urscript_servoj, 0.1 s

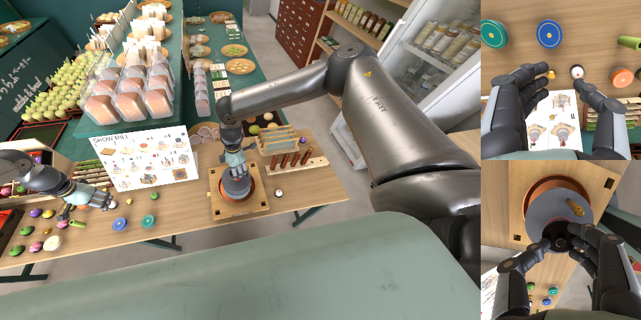R joints 96 15 -115 99 -68 6 -27, 466 -56 201, -8 -2 -100, -94 -34 8, 31, tips 0 -25 144, 23 19 146, 0 24 147, -23 19 146. L joints 93 72 -122 90 -61 1 7, 447 521 146, -1 -1 -100, 18 98 -1, 36, tips 0 28 145, 23 -26 147, 0 -26 147, -23 -26 147. Torso joints 930. Base. Camera 124 -11 804, 54 -11 -83, -19 -98 0
servoj([1.6688, 0.2686, -2.0054, 1.7338, -1.1841, 0.0980, -0.4743]) # right
rq_move(192) # right
set_thumb([0.000, -0.025, 0.144]) # right
set_index([0.023, 0.019, 0.146]) # right
set_middle([0.000, 0.024, 0.147]) # right
set_ring([-0.023, 0.019, 0.146]) # right
servoj([1.6249, 1.2636, -2.1310, 1.5628, -1.0655, 0.0248, 0.1186]) # left
rq_move(181) # left
set_thumb([0.000, 0.028, 0.145]) # left
set_index([0.023, -0.026, 0.147]) # left
set_middle([0.000, -0.026, 0.147]) # left
set_ring([-0.023, -0.026, 0.147]) # left
set_torso([0.930])
set_base([0.000, 0.000, 0.0000])

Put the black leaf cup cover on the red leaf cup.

servoj([1.6795, 0.2708, -1.9977, 1.7388, -1.1930, 0.1083, -0.4717]) # right
set_thumb([0.000, -0.025, 0.145]) # right
set_index([0.023, 0.020, 0.147]) # right
set_middle([0.000, 0.020, 0.147]) # right
set_ring([-0.023, 0.020, 0.147]) # right
servoj([1.6214, 1.2687, -2.1317, 1.5470, -1.0620, 0.0314, 0.0997]) # left
set_index([0.023, -0.026, 0.146]) # left
set_ring([-0.023, -0.025, 0.146]) # left
